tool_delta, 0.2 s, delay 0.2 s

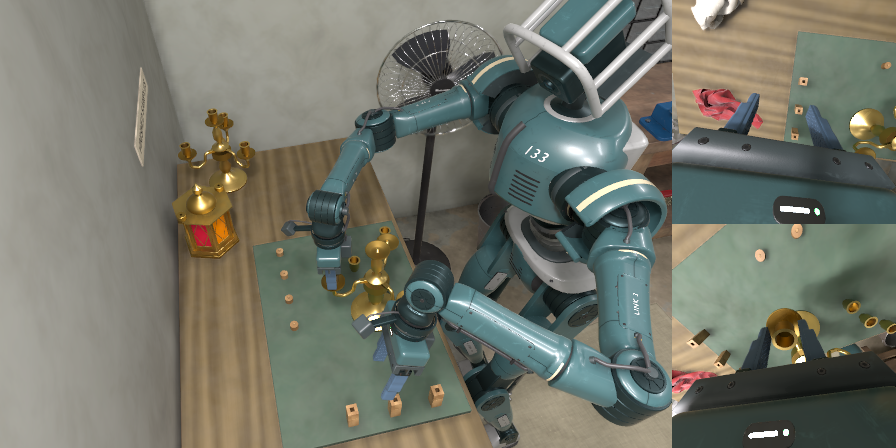R -36 901 722, 2 100 0, 3 0 100, 39. L 56 807 435, -29 95 -14, -12 11 99, 66. Base. Camera 1081, -2 72 70, 100 3 0

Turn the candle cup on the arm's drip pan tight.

R500500501500500460500 L500500500
